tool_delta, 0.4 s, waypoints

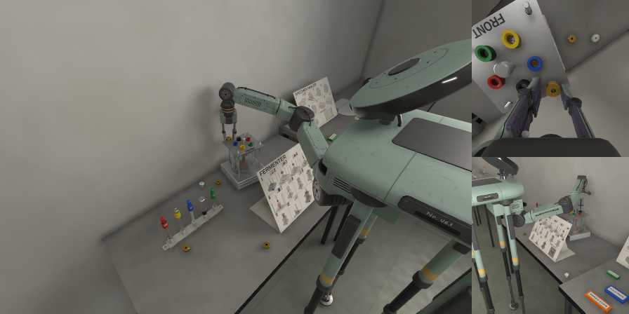R -61 627 987, -2 100 0, -99 -2 -11, 35. Base. Camera 862, -3 61 79, 100 4 0

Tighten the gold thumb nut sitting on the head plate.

R499504500502502396497 B500500500
